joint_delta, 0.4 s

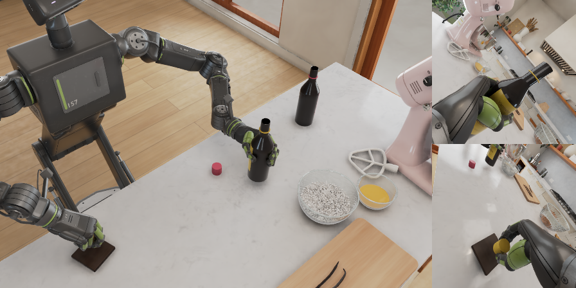R joints 102 64 -106 106 101 -48 -11, 486 -234 72, -2 1 -100, 67 75 0, 23, tips 15 27 124, 23 67 125, 6 63 125, -10 43 56, -22 42 51. L joints 34 57 -45 108 156 38 -6, 617 274 143, 80 -61 -1, -61 -80 -1, 33, tips 16 -21 122, 21 -71 124, 4 -66 124, -12 -69 120, -27 -82 108. Torso joints 428. Camera 1150 -375 1044, -53 46 -71, 65 76 1

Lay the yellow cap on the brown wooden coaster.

R490504497506486515503485t503521493i499488496m500491496r500500500l501499501 L476501527429458459543485t505457484i499526493m500513494r501508497l501502500
